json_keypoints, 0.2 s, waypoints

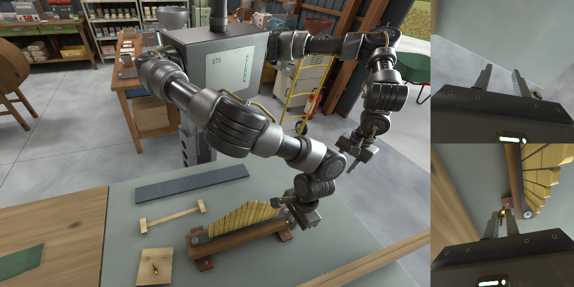R 588 -65 152, 2 0 -100, -96 29 -1, 16. L 562 240 221, 0 -1 -100, -100 0 0, 44. Base. Camera 680 -451 769, -60 43 -67, 57 82 3
{"right": {"points": [586.6, -64.6, 271.7, 605.8, -69.7, 152.0, 571.2, -59.4, 151.4]}, "left": {"points": [561.2, 241.0, 341.0, 529.8, 240.4, 220.9, 593.5, 240.1, 221.1]}, "base": [0.0, 0.0, 0.000]}

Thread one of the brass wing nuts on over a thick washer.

{"right": {"points": [558.2, -13.0, 257.5, 575.0, -14.5, 137.6, 543.5, -12.0, 137.4]}, "left": {"points": [560.7, 240.4, 341.4, 529.4, 239.8, 221.3, 593.1, 239.5, 221.5]}}
